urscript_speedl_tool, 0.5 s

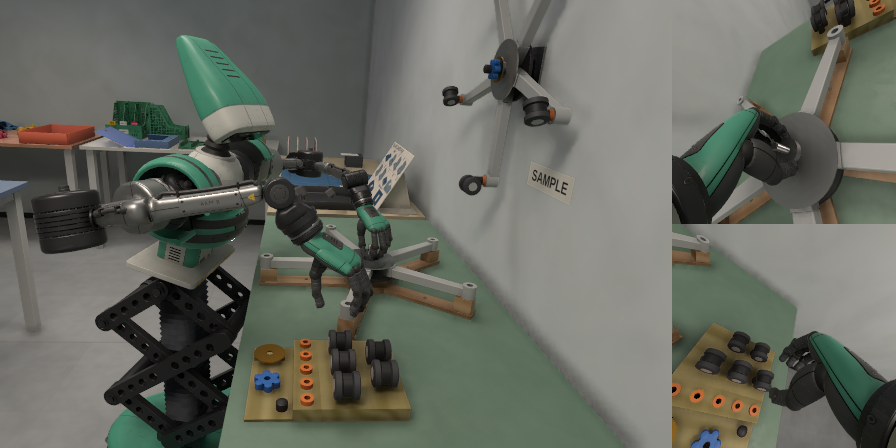R 25 383 733, 1 100 0, 100 -1 -7, 44, tips 15 17 124, 21 76 126, 4 76 125, -13 77 122, -27 79 109. L 124 491 1250, 2 100 -1, -57 2 82, 33, tips 15 -22 124, 22 -70 126, 5 -70 125, -13 -63 121, -28 -66 109. Base. Camera 590, 2 31 95, 100 -6 0

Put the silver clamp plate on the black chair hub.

speedl(in_tool([0.000, 0.000, 0.000, 0.00, 0.00, 0.00]), a=5) # right
rq_move(137) # right
set_thumb([0.000, 0.000, 0.000]) # right
set_index([0.000, 0.000, 0.000]) # right
set_middle([0.000, 0.000, 0.000]) # right
set_ring([0.000, 0.000, 0.000]) # right
set_little([0.000, 0.000, 0.000]) # right
speedl(in_tool([0.001, -0.001, 0.005, 0.00, 0.00, 0.00]), a=5) # left
rq_move(151) # left
set_thumb([-0.004, 0.048, 0.012]) # left
set_index([0.004, -0.032, 0.006]) # left
set_middle([0.000, -0.019, 0.004]) # left
set_ring([0.000, -0.007, 0.000]) # left
set_little([0.000, -0.007, 0.000]) # left
set_base([0.000, 0.000, 0.000])
